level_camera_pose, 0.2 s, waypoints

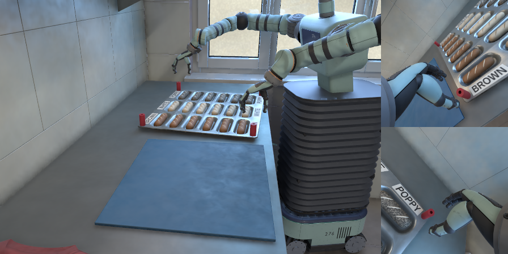R -48 392 1694, -1 100 0, -99 -1 15, 61, tips 13 3 105, 18 77 106, 3 76 106. L 223 392 1095, 0 100 0, 99 0 -15, 60, tips 12 -3 105, 18 -77 106, 3 -76 106. Base. Camera 1270, 0 39 92, 100 1 0
R488598674499600500401499515061t500500500i500500500m500500500 L556598524500600500599500485060t500500500i500500500m500500500 B500500500

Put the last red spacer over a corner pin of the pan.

R503586676500600500401500517081t500486498i500512498m500513500 L556586524500600501599500483080t501514498i500488498m500486499
